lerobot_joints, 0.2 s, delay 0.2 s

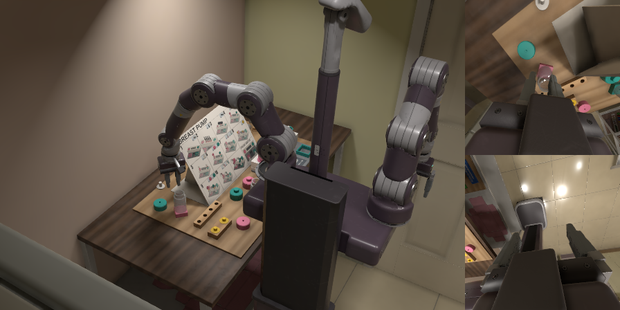R joints 3 5 15 139 0 21 -3, 287 -198 1140, 0 0 -100, 0 -100 0, 94. L joints 95 30 50 71 9 26 -53, 40 605 996, 6 6 -100, 75 -66 1, 28. Torso joints 885. Base. Camera -1184 -408 2250, 69 42 -58, 52 -85 0
{"right_j1.pos": 2.7, "right_j2.pos": 4.9, "right_j3.pos": 15.0, "right_j4.pos": 139.4, "right_j5.pos": 0.4, "right_j6.pos": 20.8, "right_j7.pos": -3.1, "right_grip.pos": 100, "left_j1.pos": 94.7, "left_j2.pos": 29.9, "left_j3.pos": 50.2, "left_j4.pos": 70.8, "left_j5.pos": 8.6, "left_j6.pos": 26.2, "left_j7.pos": -53.3, "left_grip.pos": 30, "t1.pos": 885.5, "forward.pos": 0.0, "left.pos": 0.0, "turn_left.pos": 0.0}

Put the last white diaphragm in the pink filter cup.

{"right_j1.pos": 2.8, "right_j2.pos": 4.9, "right_j3.pos": 15.0, "right_j4.pos": 139.4, "right_j5.pos": 0.2, "right_j6.pos": 20.7, "right_j7.pos": -2.9, "right_grip.pos": 100, "left_j1.pos": 94.0, "left_j2.pos": 48.2, "left_j3.pos": 39.7, "left_j4.pos": 52.3, "left_j5.pos": 10.7, "left_j6.pos": 36.8, "left_j7.pos": -70.7, "left_grip.pos": 30, "t1.pos": 885.5, "forward.pos": 0.1, "left.pos": 0.0, "turn_left.pos": 0.0}
